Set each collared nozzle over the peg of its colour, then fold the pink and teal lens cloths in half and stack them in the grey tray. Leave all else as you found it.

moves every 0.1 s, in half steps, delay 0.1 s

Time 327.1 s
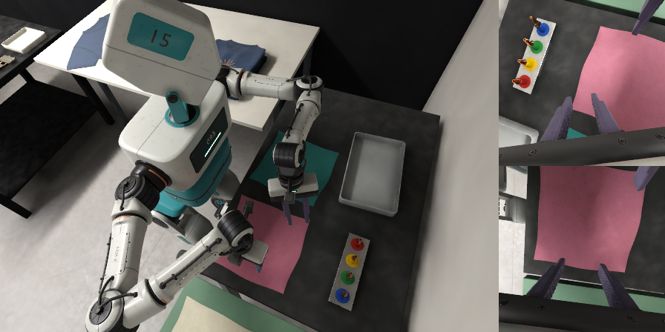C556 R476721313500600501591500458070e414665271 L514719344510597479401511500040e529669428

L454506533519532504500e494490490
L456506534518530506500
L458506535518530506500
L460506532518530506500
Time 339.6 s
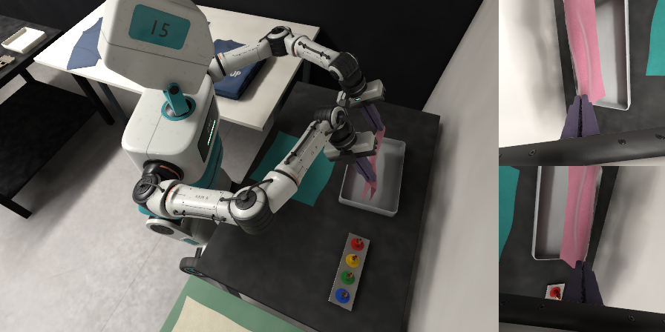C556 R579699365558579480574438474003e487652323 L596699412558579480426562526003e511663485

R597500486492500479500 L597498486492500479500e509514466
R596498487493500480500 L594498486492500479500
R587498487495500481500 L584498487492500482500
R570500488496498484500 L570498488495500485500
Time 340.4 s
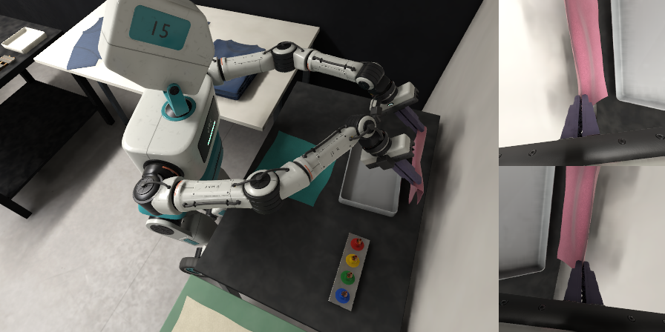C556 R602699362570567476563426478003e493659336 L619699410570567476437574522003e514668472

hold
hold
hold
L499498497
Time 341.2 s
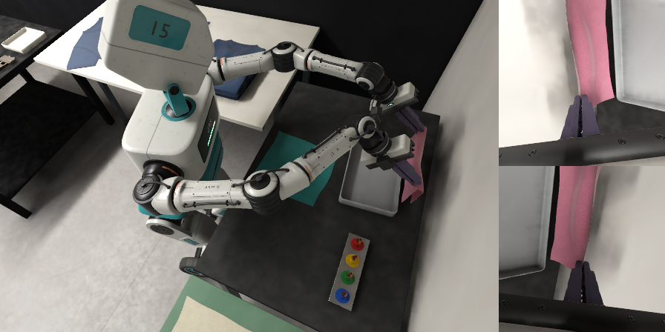C556 R602699362570567476563426478003e493659336 L619699409570567476437574522003e514667472

hold
hold
R501520498 L502520501500502500500
R498540499500502500500 L500540500
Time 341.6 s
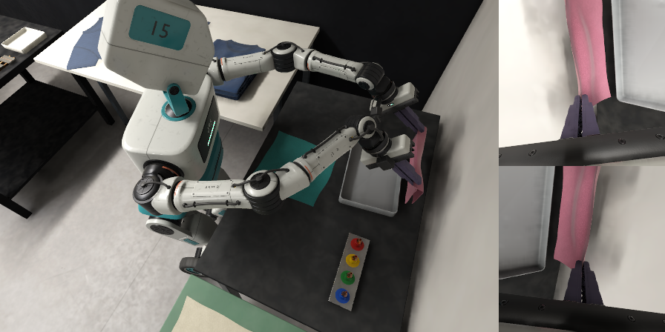C556 R602701361570567476563426478003e493660336 L619701409570567476437574522003e514668472

R486546503502502504500e502506492 L490546506502502504500
R472536509502500508500e500500488 L474538512504502509500
R457524514505500512500e499498486 L459526518505500512500
R451524515505500515500 L452522518505500515500
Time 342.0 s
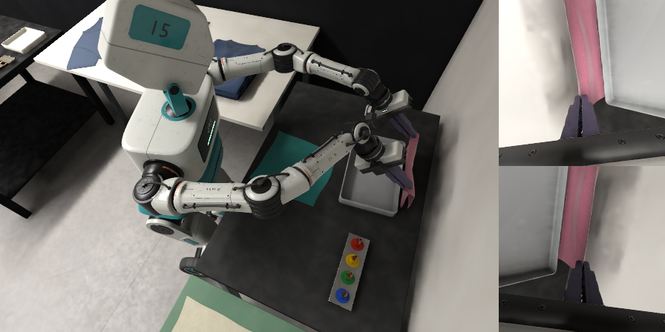C556 R595710364565572477568431476003e492661333 L612710412565572477432569524003e514671477

R453524516505500515500 L452524518505500515500
R454528515505500515500 L455528517505500515500
R457534514505500515500 L458534517505500515500
R460538513503502514500 L461536514505500515500e493500519
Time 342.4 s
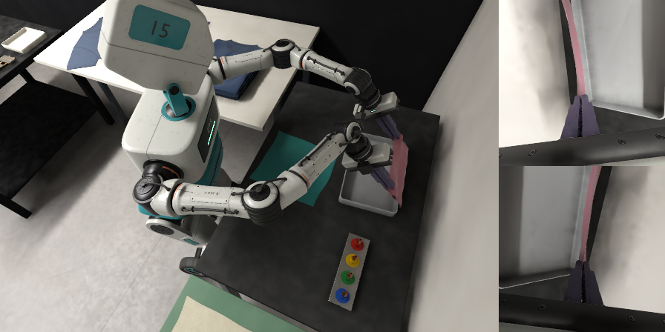C556 R586715367558579480574438474003e492662329 L603715415558579479426562527003e513672483

R465538512503502514500 L464538514505500512500
R465536512503500514500e500504496 L467536513505500512500
R468536511505500512500 L468538514503500514500
R471538510505500512500 L470538512505500512500
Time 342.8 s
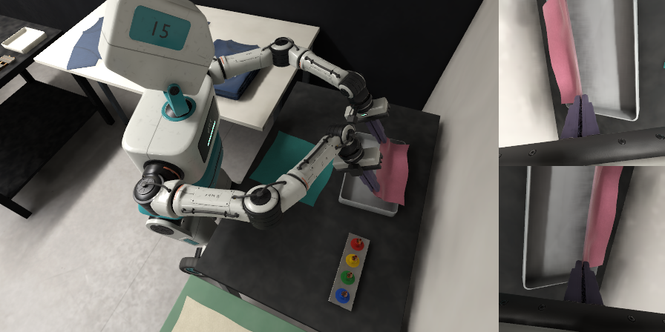C556 R579723370551584482579446471003e492664328 L596723418550584481421554528003e512673486

R473540510503500514500 L472538511506500513500
R472536509505500512500 L473536510506500513500
R472536509505500512500 L473536510505500512500
R477532507503500511500 L478534510504500509500
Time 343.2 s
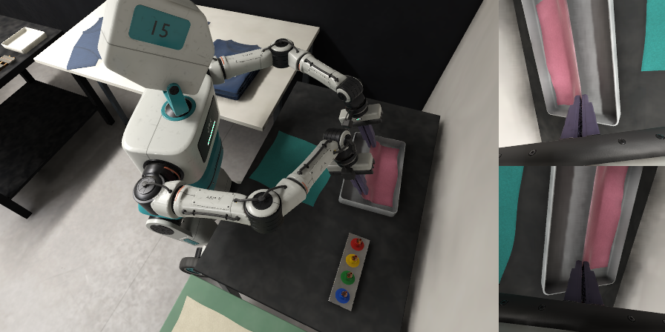C556 R572732372543589485584455470003e492667327 L589732420542589485416545531003e512675487

R487520506 L487520506501500505500
R495506501501500503500
hold
hold
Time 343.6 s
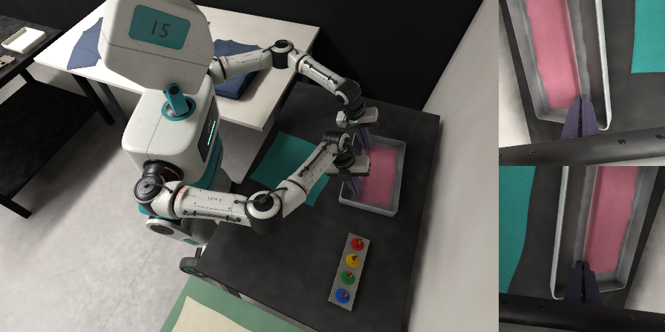C556 R570734373540591486585458470003e492669327 L588734421540590485415543531003e512676488

R501500498500500500513 L500500500502500501513
hold
hold
hold
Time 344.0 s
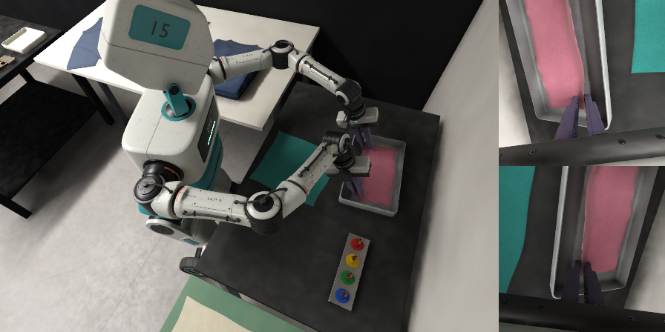C556 R571734372540591486585458470015e492669327 L588734421540591486415542531016e512676487

R499498502 L499498502
R490478506 L491478504500498500500
R479454508 L479454504
R467446508 L466446506502500501500
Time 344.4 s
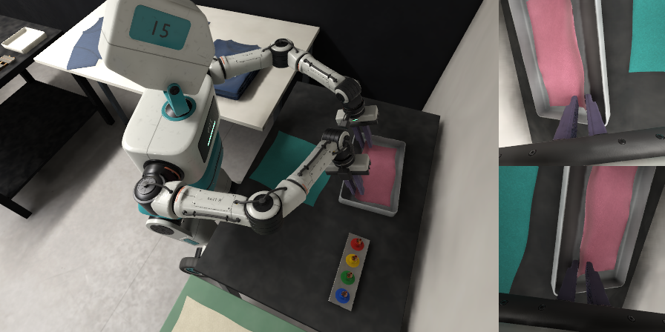C556 R568729373540591486585458470016e492666326 L585729421540591486415542530016e511674489

R456454511502502504500e491466488 L456454507502502504500
R431470515505506512500 L439468508505504512500
R407484515508510518500 L421482507509508520500
R397494516510510522500 L411492505510510522500
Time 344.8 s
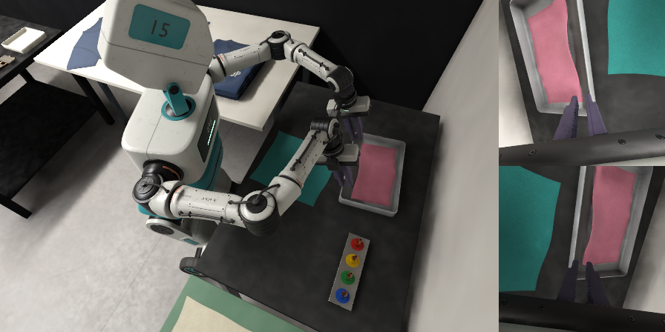C556 R553722376533594488587465465016e489661322 L572722423532594489413534535016e510669493

R393498515512510523500e489494475 L408498506510510522500e495486509
R392500517509510524500e488494477 L407500508512510523500e496486507
R392500517509510524500e492500479 L405500506511510525500e496490502
R392500517512510523500e492506479 L405500506509510524500
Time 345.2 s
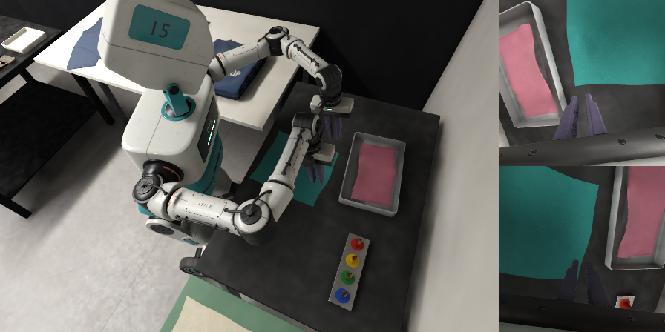C556 R530721380516598493588482456016e487660316 L551721424516599494412517544016e508667495

R392500517512510523500e492508479 L410498507510510522500
R406498516508508521500e493504484 L420496506509508520500
R427500513506506517500 L437498504506506517500
R459500506503504511500 L464500502505504512500
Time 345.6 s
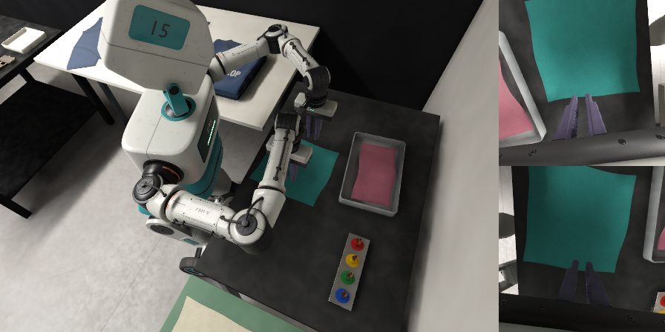C556 R509721383502600499587498450016e485661312 L534721426502600500413502550016e508666496

R486500503501502505500
hold
hold
hold
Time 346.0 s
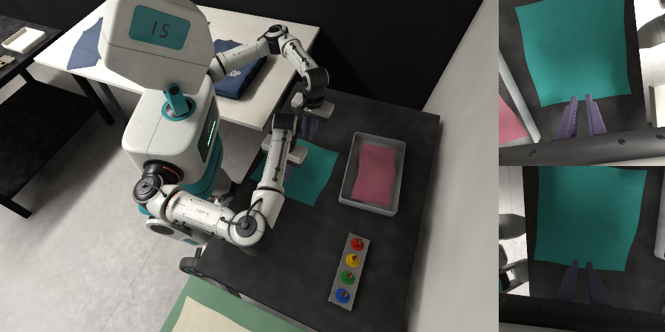C556 R508721383500600500586500449016e485661312 L532721426499600501413499550016e508666495

hold
L500502500
hold
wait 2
R499528497500498500540 L498526503498498499540
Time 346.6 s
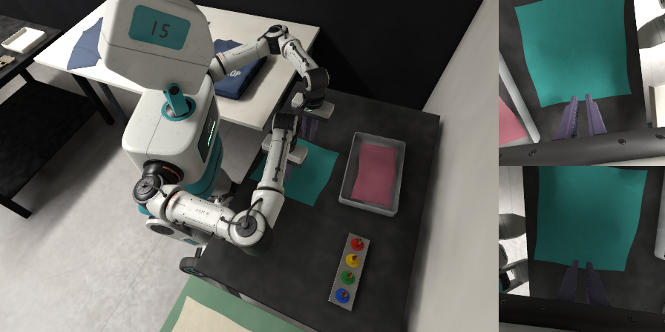C556 R508721384500600500586500449016e485661312 L532721426499600501413499550016e508666495

R496554495500496500540 L496552507498498499540
R496556495500498500540 L497556505498498499540
R498546496501498498540 L496546502498498499540
R498538499501498498535 L496540502500500500540
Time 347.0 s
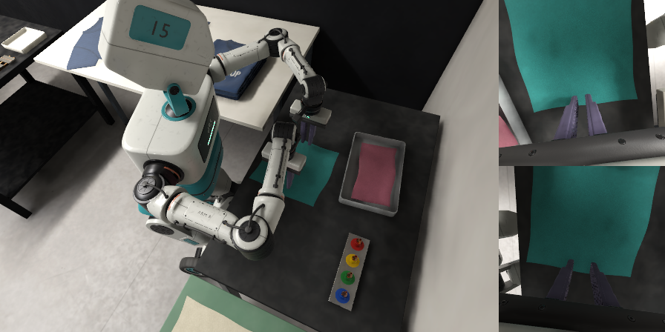C556 R507732383500600500587500451055e485667310 L531732427500600500413500549030e508672498

R500532500500500500500 L500532500500500500540
R500518500 L500518500
L500506500
hold
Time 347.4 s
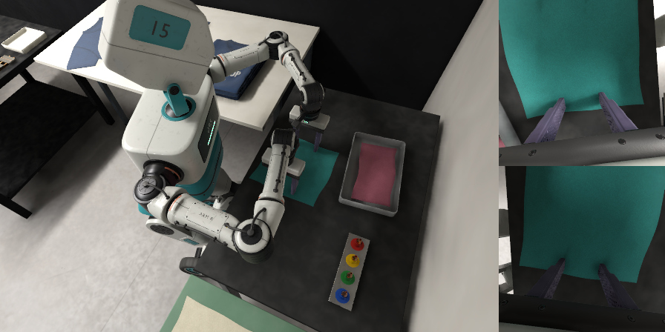C556 R507737383500600500587500451069e486670310 L531737427500600500413500549070e508674498

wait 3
R500502500 L500502500
R500504500 L500504500
R500506500 L500508500
R500508500 L500510500
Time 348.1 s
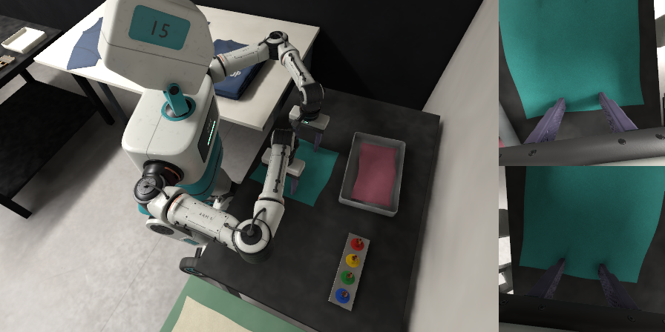C556 R507737383500600500587500451069e486670310 L531737427500600500413500549070e508674498

hold
hold
L500510500
hold
hold
R500508500500500500493 L500510500500500500493
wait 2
R500508500500500500504 L500510500500500500493
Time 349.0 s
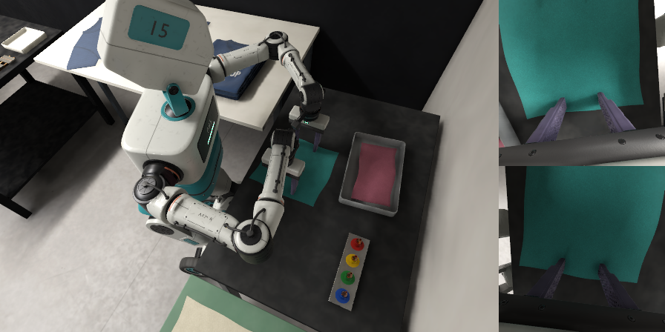C556 R507737383500600500587500451069e486670310 L531737427500600500413500549065e508674498

R500508500500500500504
R501508498500500500504 L502510501500500500493
hold
R500508500500500500504 L502510501500500500493
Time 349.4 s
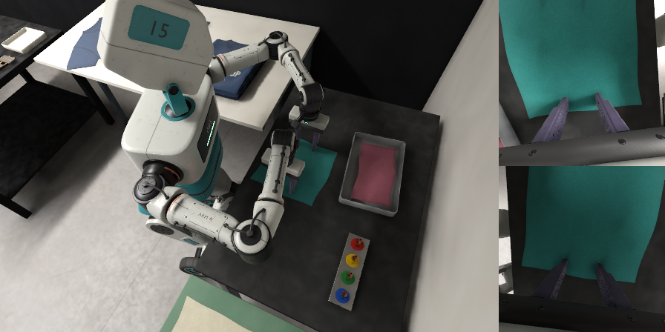C556 R507737383500600501587500451059e485670310 L531737427500600500413500549056e508674498

hold
R501508498500500500504 L500510500500500500493
hold
R501508498499500502504 L500510500499500502493
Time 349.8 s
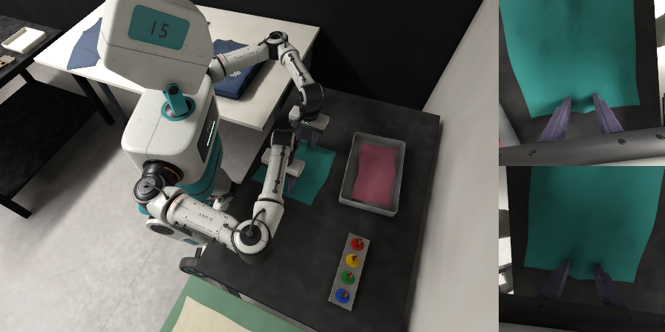C556 R507737383501600501587500451050e485670310 L531737427500600500413500549045e508674498

hold
R500508500500500500504 L503510499500500500493
hold
R501508498500500500504 L502510501500500500493
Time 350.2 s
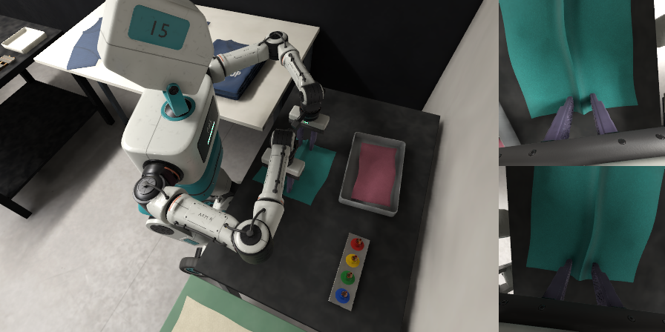C556 R507737383501600501587500451040e485670310 L531737427500600500413500549034e508674498

hold
R501508498499500502504 L500510500500500500493
hold
R500508500500500500504 L502510501500500500493
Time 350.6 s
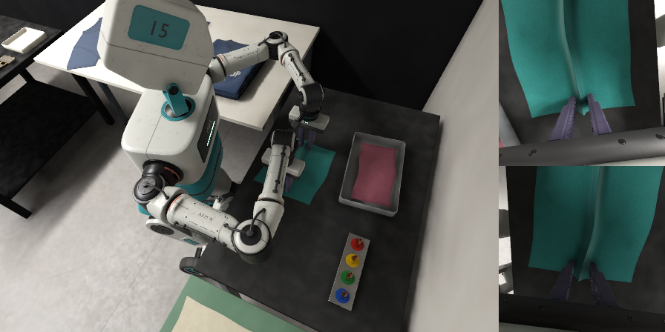C556 R507737383500600501587500451031e486670310 L531737427500600500413500549024e508674498

hold
R501508498500500500504 L502510501500500500493
hold
R501508498499500502504 L500510500500500500495
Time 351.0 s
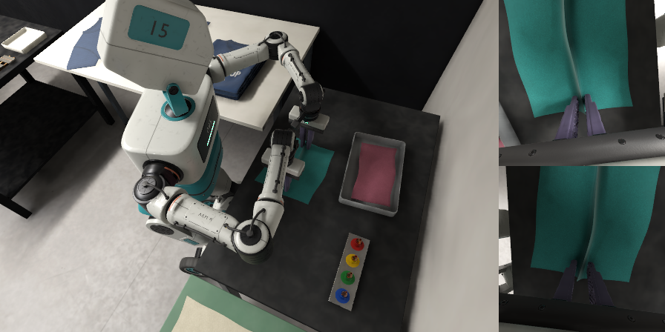C556 R507737383501600501587500451022e485670310 L531737427500600500413500549013e508674498

hold
R500508500500500500504 L502510501499500502497
hold
R501508498500500500504 L500510500500500500497
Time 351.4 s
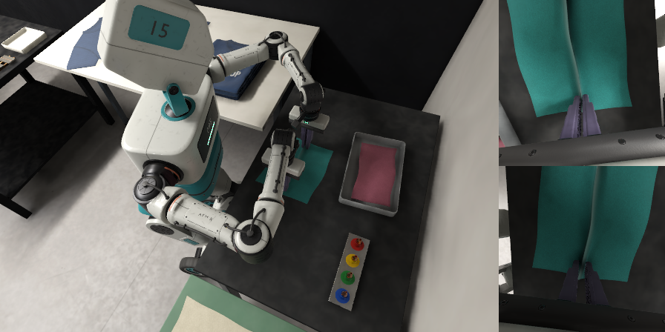C556 R507737383501600501587500451008e486670310 L532737427500600500413501548003e508674498

hold
R498508499500500500504
hold
R501508498499500502504
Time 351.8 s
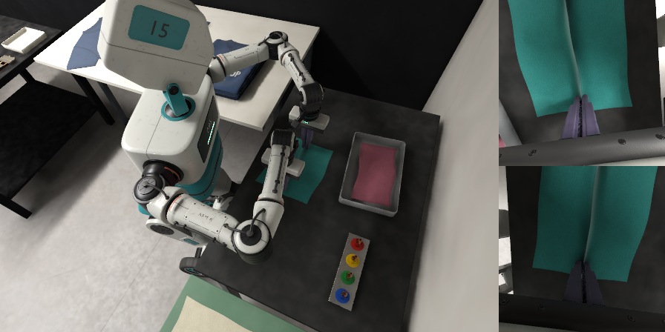C556 R507737383501600501587500451003e485670310 L532737427501600500413501548003e508674498

L499510502501500503504
R501508498500500500504
hold
L499510502500500500500
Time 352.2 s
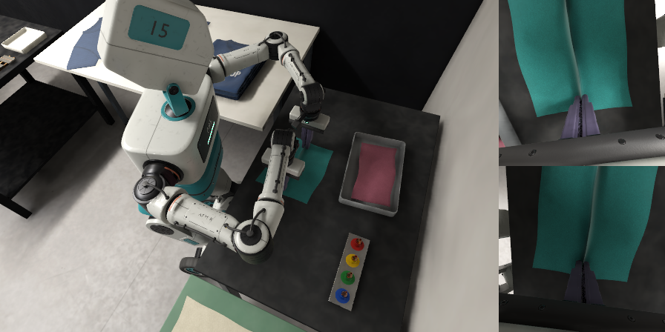C556 R507737383501600501587500451003e485670310 L532737427500600500413500548003e508674498

hold
hold
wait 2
R501480498 L499482502
R501450498 L499454502
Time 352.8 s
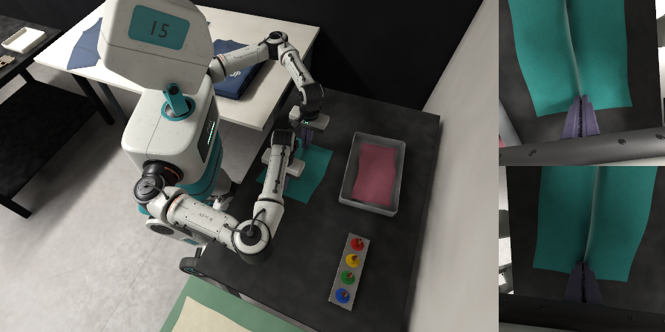C556 R507734383500600501587500451003e485669310 L532734427500600499413500548003e508674498

R500430500497500501500 L500432500
R500426500 L500424500502502501500
R506426501 L503426502
R511428502e497458512 L511428502e499460490
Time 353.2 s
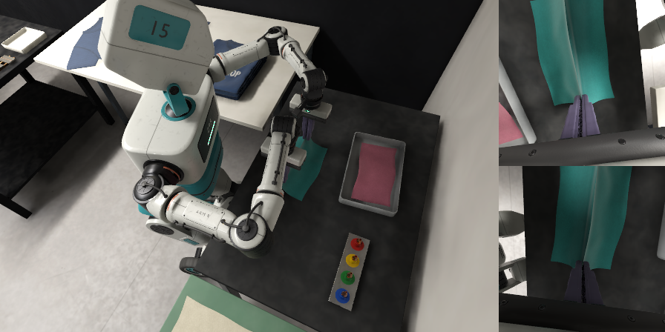C556 R508717383500600500587500451003e485662312 L532717427500600500413500549003e508667497

R523432504498498496500 L520432505498498496500
R539440505494496490500 L529440510496494491500
R559454507491492483500 L543454514492490482500
R575464507488486474500 L556464515489486475500
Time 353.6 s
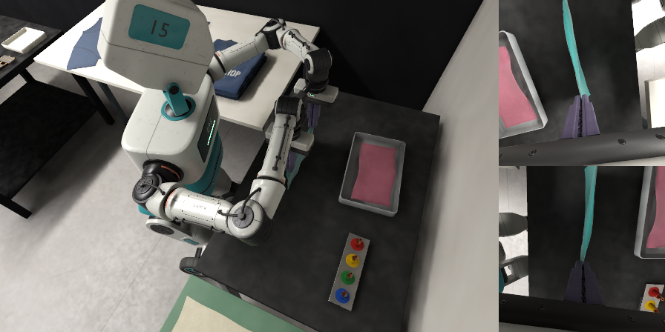C556 R516706384507600496589492455003e486653317 L538706429507600497411508545003e506661498

R589474507488484470500 L568476515487486471500
R600484504488484470500e505482531 L578484514488486470500
R603490499487486471500 L585490506488486470500
R604492494488490470500 L589492499489490472500e498508508
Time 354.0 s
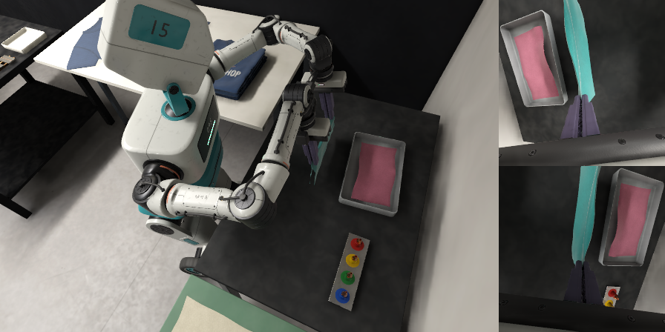C556 R540701384531594487589466468003e487650325 L558701432532594489412534532003e504662503

R603496487491494472500 L591496491489496475500e501504498
R599498482492498474500 L593498485491498476500
R597500478492500474500 L594498479492500474500
R598502477494500475500e507508511 L594502475491500476500
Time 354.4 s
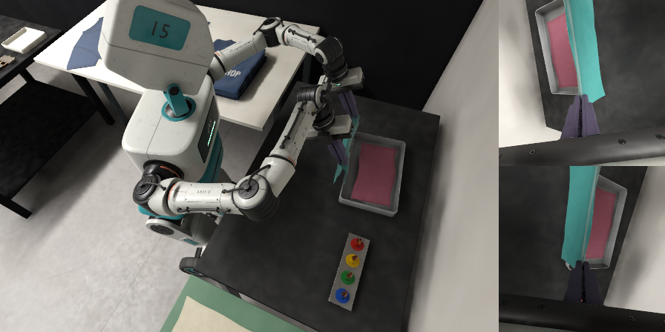C556 R559700381546587483582450472003e489651329 L576701429546587484418549529003e506663500

R597504474493498477500e508508514 L595502473493500477500
R597502474493498477500 L594502472493500477500
R597500474493500477500 L594500472493500477500
R595500473493500477500 L595500473491500476500
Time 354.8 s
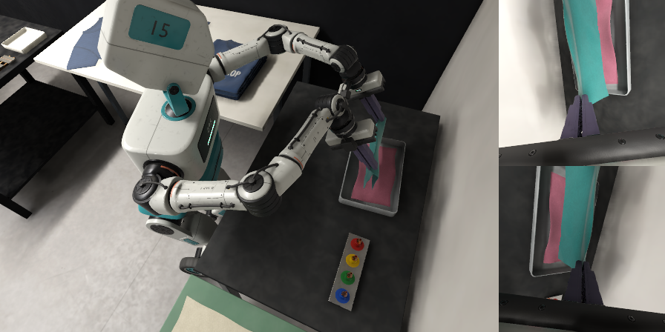C556 R580700375559577478573437475003e491654334 L597701423560578479427563526003e509667493

R594502475494500475500 L595500473491500476500
R594502475494498475500 L591500473493500477500
R583500477492498479500e510520534 L582500476493500480500
R567500482494500483500 L565500481494500483500
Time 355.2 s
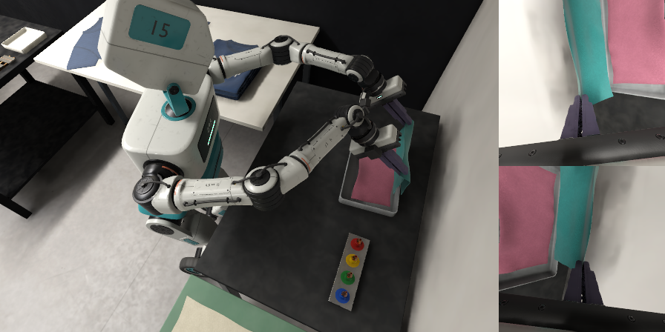C556 R602700369572564474561424480003e493659341 L619701417572565475439576521003e513671482

R538500490497500489500 L537500489497500489500
L512500495499500495500
R502500501
hold
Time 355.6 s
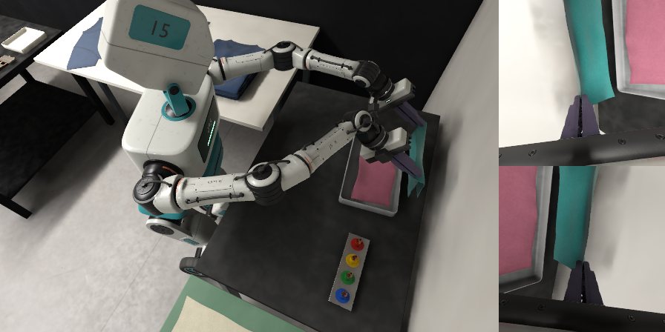C556 R605700368574562474559421480003e494661343 L622701416574562474442579520003e513672480

hold
R500502500
hold
R500502500
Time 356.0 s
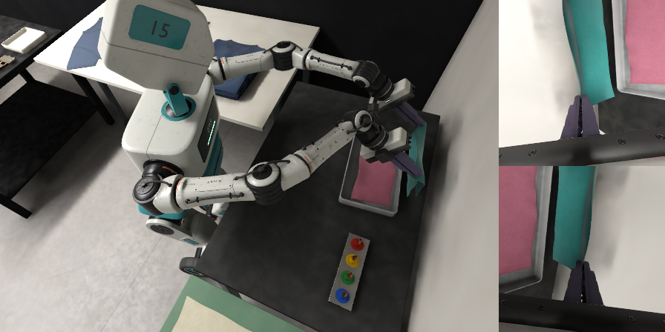C556 R605700369574562474559422480003e494661343 L622701416574562474442579520003e513672480

hold
hold
hold
hold
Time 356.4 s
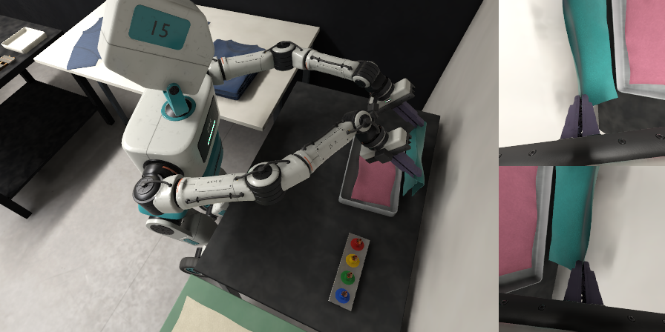C556 R605700369574562474559422480003e494661343 L622701416574562474442579520003e513672480

hold
R495498474501502498500 L498494476500502500500e504490481
R489498452 L497494454e503488467
R489518461501502498500 L493514461501502498500
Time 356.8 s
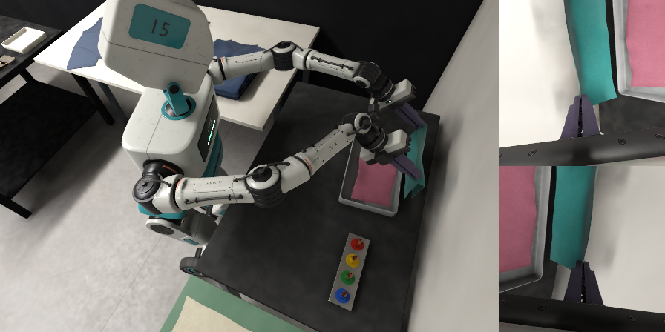C556 R604700363574561473558421479003e493660337 L621700411574562473442578521003e514671476

R489540484 L490538485500502500500
R476542505501500505500 L480542507500500507500
R461534511503500514500 L461534514503500514500
R450526514508500518500 L450526517506500517500
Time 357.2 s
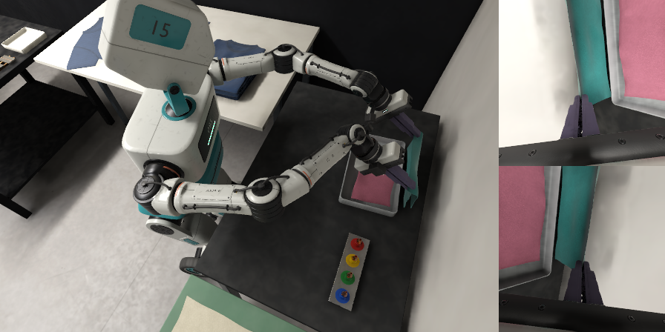C556 R599708363572565474561424478003e493662332 L616708411571566474438575522003e514674479

R448526518507502520500 L448526520508500518500
R450530517505502519500e495494492 L451530520508500518500
R453536516506500517500 L452536518508500518500
R456538516506500517500 L455540517506500517500
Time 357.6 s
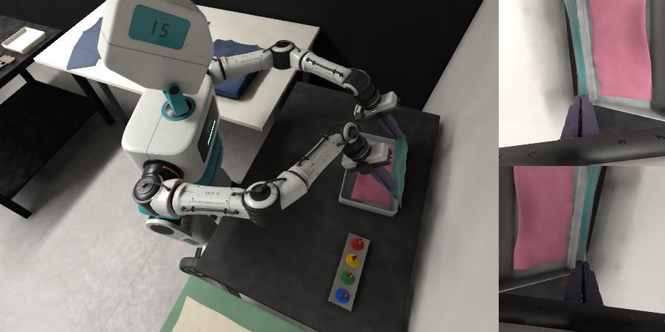C556 R586716367561576478572435474003e492662329 L604716415560577478428564526003e513674484

R459542515506500517500 L458542517506500517500
R461542514506500517500e503508499 L462540517506500517500e497500510
R465540512506500517500e501510498 L464540514507500516500
R467538513507500516500 L467538513507500516500
